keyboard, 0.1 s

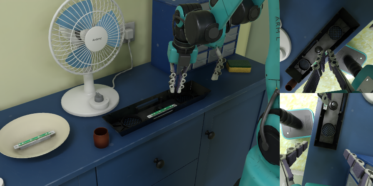R 224 509 987, -20 97 -15, -60 0 80, 116. L 121 499 870, -6 98 17, 100 5 7, 9. Camera 599, 0 52 86, 100 0 0

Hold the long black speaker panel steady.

R> f4 L> f4 s1
